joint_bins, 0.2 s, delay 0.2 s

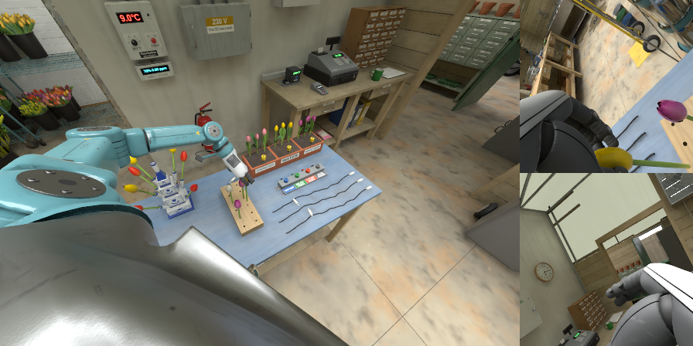R joints 95 50 -38 126 -127 78 -61, 435 -153 854, 57 79 -22, 81 -51 27, 96, tips 15 -12 123, 21 106 124, 4 106 125. L joints 40 66 -59 86 -66 59 70, 410 341 239, 31 -7 -95, 23 97 0, 21, tips 15 -28 124, 22 -64 125, 4 -63 125. Torso joints 523. Base. Head 34 49. Camera 83 44 778, 55 37 -75, 56 -83 0

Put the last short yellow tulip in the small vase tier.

128 128 128 128 128 128 128 255 128 128 128 128 128 128 128 128 128 147 133 133 138 126 154 143 15 128 128 128 128 128 128 128 128 128 128 128 128 128 128 128
